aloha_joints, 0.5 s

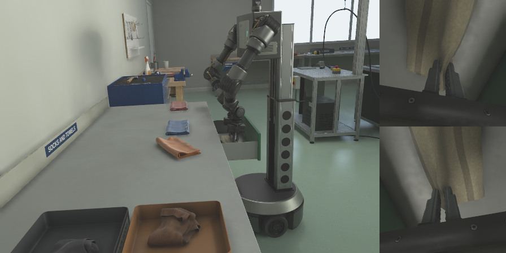R joints 39 6 -124 82 -41 -50 76, 209 -77 643, 7 -1 -100, 99 -8 7, 9. L joints 40 10 -124 84 -37 -48 62, 225 97 644, 7 -1 -100, -99 9 -7, 10. Torso joints 868. Base. Camera 723 2016 1321, -10 -96 -27, -99 12 -5
[0.703, 0.170, -2.167, 1.469, -0.651, -0.840, 1.081, 0.10, 0.675, 0.106, -2.159, 1.438, -0.721, -0.864, 1.324, 0.08, 0.868, 0.000, 0.000, 0.000]

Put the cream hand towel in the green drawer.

[0.686, 0.165, -2.155, 1.435, -0.672, -0.795, 1.077, 0.05, 0.660, 0.102, -2.157, 1.408, -0.711, -0.823, 1.304, 0.05, 0.868, 0.000, 0.000, 0.000]
